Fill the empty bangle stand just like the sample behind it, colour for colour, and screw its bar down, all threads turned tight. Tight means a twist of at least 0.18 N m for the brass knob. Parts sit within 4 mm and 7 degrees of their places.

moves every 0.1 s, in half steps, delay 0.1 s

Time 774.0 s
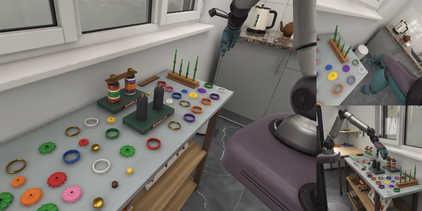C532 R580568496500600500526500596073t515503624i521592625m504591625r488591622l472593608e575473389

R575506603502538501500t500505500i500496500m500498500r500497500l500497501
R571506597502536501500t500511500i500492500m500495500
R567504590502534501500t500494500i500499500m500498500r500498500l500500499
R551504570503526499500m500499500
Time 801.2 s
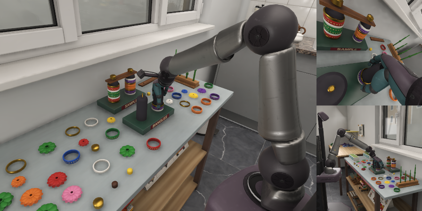C532 R503618448500600500482500598064t514506625i521586625m504586626r488586622l473587610e556519361

R502476501l500502499
R510456501502502501500l500502499
R523440506502504501500
R549446512500506500500l499502499
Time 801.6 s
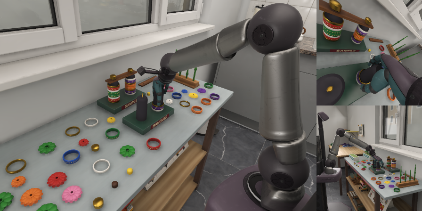C532 R504614448500600500482500598064t515507625i521586625m504586625r488587622l474584610e558519361

R578474520500508500500l499502499
R604508524500508500500
R619530529500508500500
R626540532500508500500l499504499
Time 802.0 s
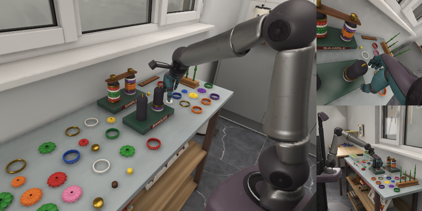C532 R517610451500600500486500599064t515507625i521586625m504586625r488587622l474582611e565516359

R628544532500508500500
R627546530500508500500
R623544528500508500500
R608538525502508501500
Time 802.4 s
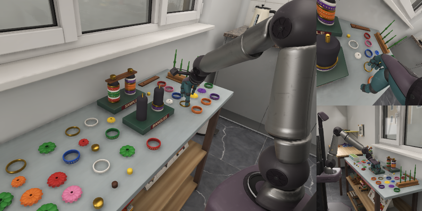C532 R539618457500600500491500600064t515507625i521586625m504586625r488587622l473584611e569515361

R582528521502506501500
R551518513
R525508506500502500500
hold
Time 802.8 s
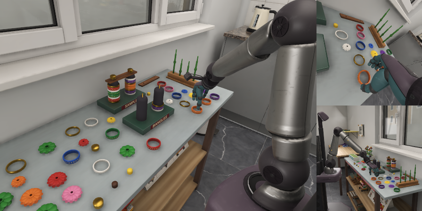C532 R552623460500600501494499600064t515507625i521586625m504586625r488587622l473584611e572516365

hold
hold
R501506498
R501516496
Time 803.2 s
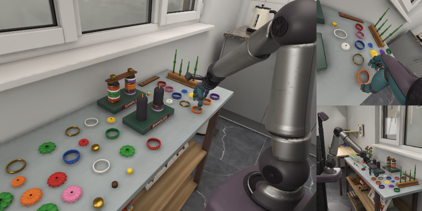C532 R552623460500600501495500600064t515507625i521586625m504586625r488587622l473584611e572516366

R501530496
R501538496t500505500i500495500m500495500r500495500l499501499
R499538497t500510500r500490500l499495499
R501530498t500504500i500495500m500495500r500495500
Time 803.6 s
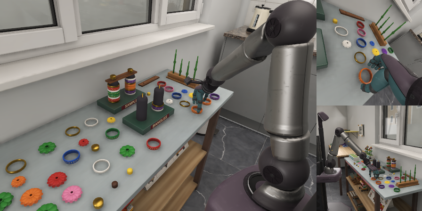C532 R552628460500600500495500600059t515509625i521584625m504584626r488584622l473583611e570517368

R501516498t500504500i500495500m500495500r500495500
Rt500503500i500495500m500495500l500501499
Rt500502500i500499500m500500499r500496500l500499499
Rt500504500
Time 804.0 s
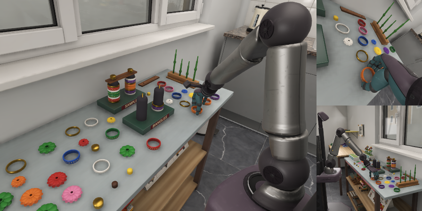C532 R552631460500600501495499600051t515513625i521579625m504579626r488578622l472579610e568518370

Rt500505500i500499500m500499500r500497500l500497500
hold
R503492499t500503499
R503478499i500497500
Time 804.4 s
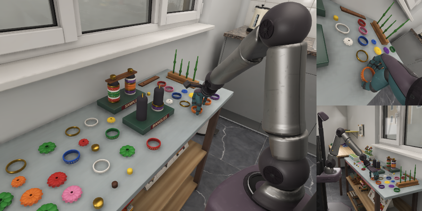C532 R552631460500600500495500600050t515514625i521580625m504581626r488574622l472576609e568518370

R496452499500498500500
R485422495500494500500t500504500i500498500
R465404491500490500500
R444398484500488500500
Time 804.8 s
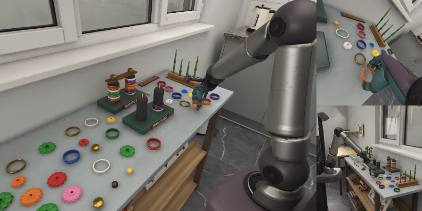C532 R551622460500600501493500600050t515514624i521579625m504580626r488574622l473576609e571516366

R425400479500488500500
R413404475500486500500
R408408473500486500500
R406410473499486502500
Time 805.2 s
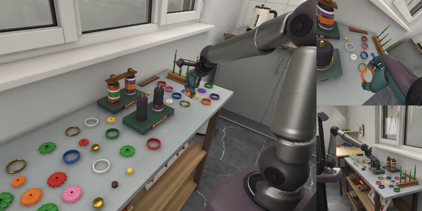C532 R538605456501600501485499599050t515514624i521579625m504580626r488574622l473576609e576514358

R404414472499486502500
R402422472499486502500
R396442470498484499500
R394472469498484499500
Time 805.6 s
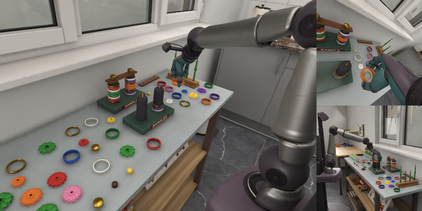C532 R521591452500600501477499597050t515514624i521579625m504580626r488574622l473576609e577513355

R406498473500486500500
R429514480
R458514488500494500500
R481508494
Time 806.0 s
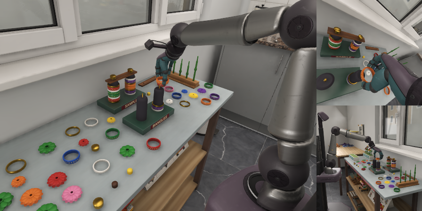C532 R505591448501600500470500595050t515514624i521579625m504580626r488574622l473576609e572514357

hold
hold
hold
hold
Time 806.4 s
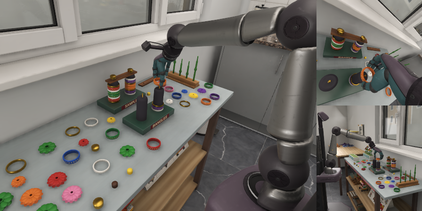C532 R503591447501600500469500595050t515514624i521579625m504580626r488574622l473576609e571515358

hold
hold
R504498499
hold
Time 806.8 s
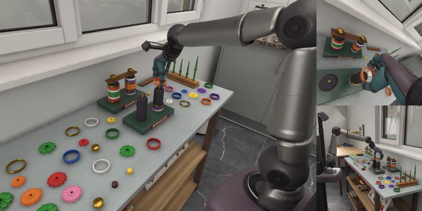C532 R504591447501600500469500595050t515514624i521579625m504580626r488574622l473576609e571515358

hold
hold
R502504501
R502514501
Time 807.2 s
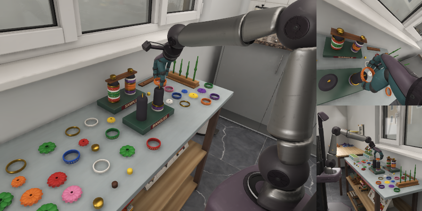C532 R504591447501600500469500595050t515514624i521579625m504580626r488574622l473576609e571515358

R502528501
R502540501
R502548501
R503552499
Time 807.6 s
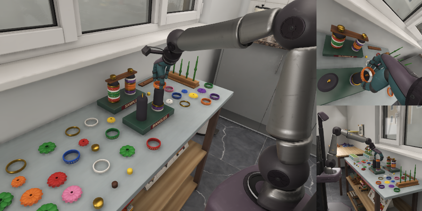C532 R504596448501600500469500595050t515514624i521579625m504580626r488574622l473576609e570515359

R503560499
R503568499
R503570499
R503564499t500503500
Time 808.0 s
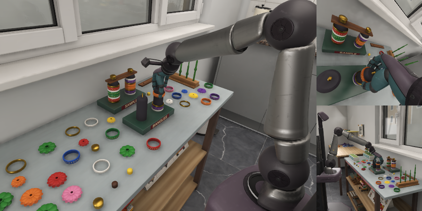C532 R504607448501600500469500595050t515514624i521579625m504580626r488574622l473576609e566516361

R503546499t500501500i500499500m500499500
R503530499t500499500i500501500m500501500r500501500l500501500
R502514501t500497500i500504500m500504500r500504500l500504500
R503506499t500495500i500506500m500506500r500506500l500506500
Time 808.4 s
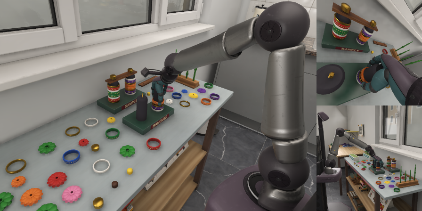C532 R504615447501600500469500595052t515513625i521580626m504581626r488575622l472577609e562518363

Rt500494500i500506500r500512500l501509500
hold
Rt500498500
Rl500502500
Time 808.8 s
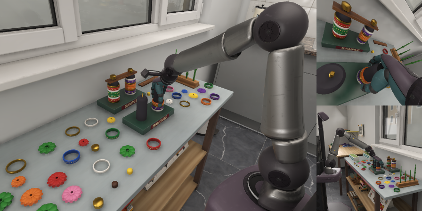C532 R504616447501600500469500595063t515507625i521586626m504586626r488586622l473586609e562518363

R502490501l499502500
R502478501l499502500
R509460503
R522446509
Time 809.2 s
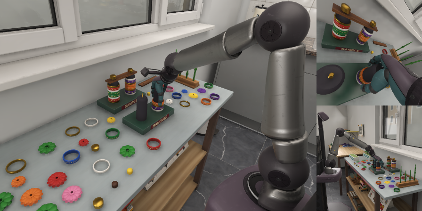C532 R504614448501600500469500595064t515507625i521586626m504586626r488587622l472589609e563518363

R545452523
R571474539
R595502551
R608520557
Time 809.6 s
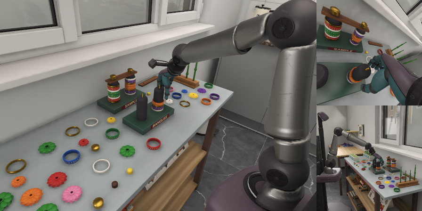C532 R512607452501600500469500595064t515507625i521586626m504586626r488587622l472589609e568516362

R615528559
R615532559
R617532560
R617532560
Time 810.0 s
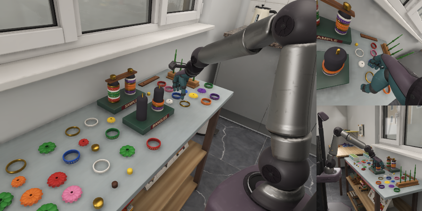C532 R531612462501600500469500595064t515507625i521586626m504586626r488587622l472589609e573516366

R617530560502500501500
R616530562
R613530561
R611530558
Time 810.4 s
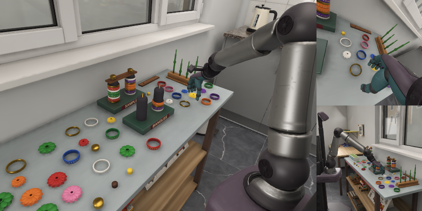C532 R551618473500600500469500595064t515507625i521586626m504586626r488587622l472589609e580518375

R595526549
R572520537
R543510523
R522504509
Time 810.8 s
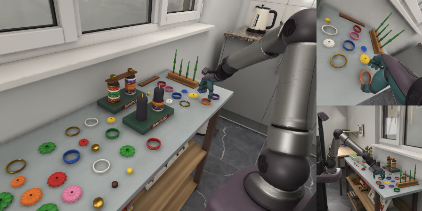C532 R566622481500600500469500595064t515507625i521586626m504586626r488587622l472589609e589521383

hold
hold
hold
hold
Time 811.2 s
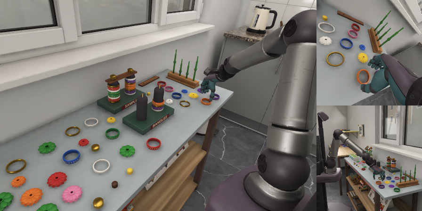C532 R568623482500600500469500595064t515507625i521586626m504586626r488587622l472589609e591521384

hold
R499498497
R497498497
hold
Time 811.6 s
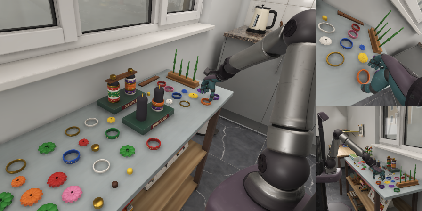C532 R568623482500600500469500595064t515507625i521586626m504586626r488587622l472589609e591521384

hold
hold
R501508498
R503518499
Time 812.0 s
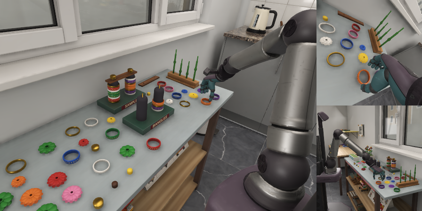C532 R568623482500600501469500595064t515507625i521586626m504586626r488587622l472589609e591521384

R503532499
R503540499t500505500i500495500m500495500r500495500l500496500
R501538498t500510500i500490500r500490500l500490500
R501530498i500495500m500495500
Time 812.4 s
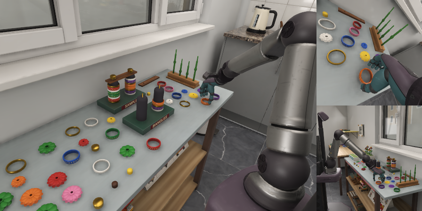C532 R568628482500600500469500595059t515509625i521584626m504584626r488585622l472586610e591523387

R501518498t500504500i500495500m500494500l500498499
R503508499t500499500i500499500m500499500r500496500l500497500
Rt500502499i500497499m500499499
Rm500500499
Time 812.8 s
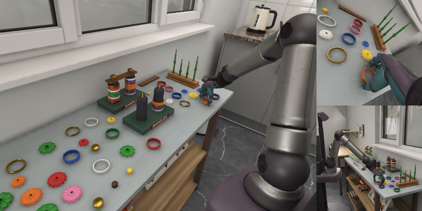C532 R568631482500600501469499595050t515514625i521578626m504580626r488576622l472579609e592524389

Rt500504500i500498500m500499500r500497499l500497500
Rt500504500
R501492498
R501480498i500497500m500498500l500499500
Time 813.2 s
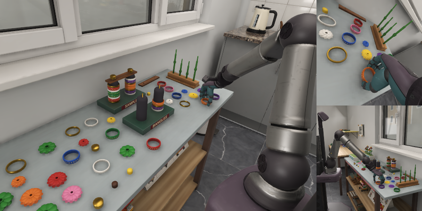C532 R568631482500600500469500595048t515515624i521577625m504580625r488574621l472575609e592524389

R495456496
R486428491500498500500
R466412480
R442410466500496500500
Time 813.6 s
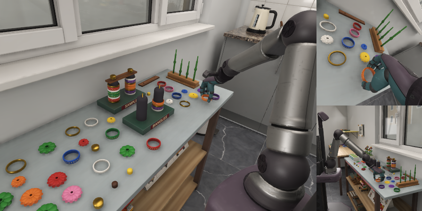C532 R567623481500600500468500595048t515515624i521577626m504580626r488573621l472575609e591522385

R422418455500494500500
R410428449500494500500
R406434447499494502500
R403436444
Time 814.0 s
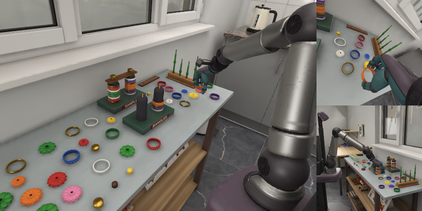C532 R553610474500600501465500594048t515515624i521577626m504580626r488573621l472575609e585517374

R405438445500496500500
R405438445500494500500
R404436447500494500500
R404436447500494500500
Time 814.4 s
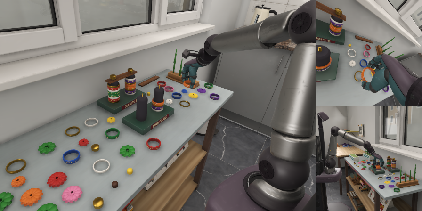C532 R536599465500600501463499593048t515515624i521577626m504580626r488573621l472575609e581515365

R403440444500494500500
R401450444500494500500
R399468443500494500500
R403492444497494501500
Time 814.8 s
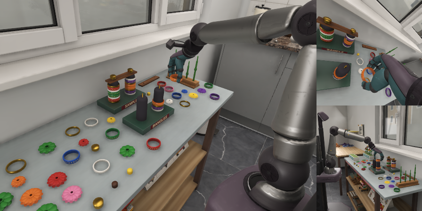C532 R519589455500600501459500591048t515515624i521577626m504580626r488573621l472575609e580514360

R417510451
R440518465
R463514477500498500500
hold
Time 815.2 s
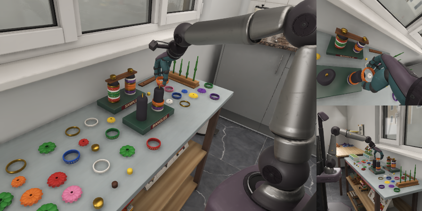C532 R505591448500600500457500590048t515515624i521577626m504580626r488573621l472575609e576514361

hold
hold
hold
hold
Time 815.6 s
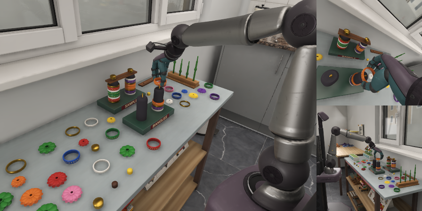C532 R503591447500600500457500590048t515515624i521577626m504580626r488573621l472575609e575514361

hold
R504500501
hold
hold
